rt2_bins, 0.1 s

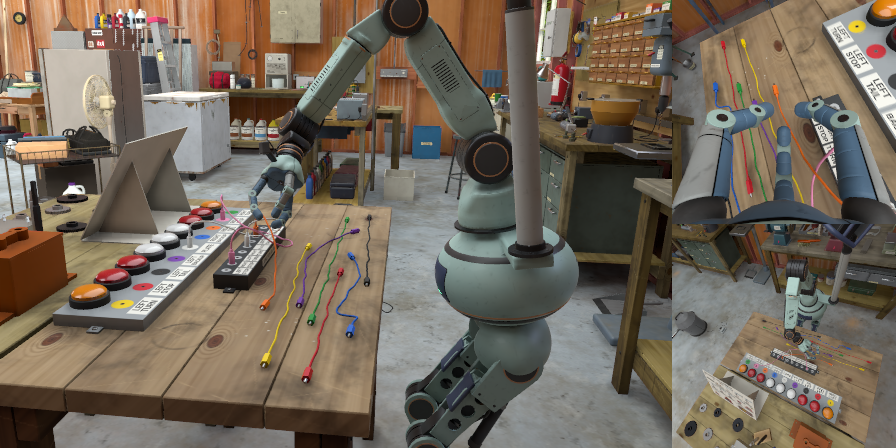R 441 224 153, 12 75 -65, 62 -57 -54, 28, tips 0 -22 146, 19 12 146, -19 11 147. Base. Camera 200 1369 464, 9 -96 -27, -100 -9 1

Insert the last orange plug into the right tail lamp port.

0 125 137 116 132 151 111 204 128 128 128 128 128 128 128 128 128 128 128 128
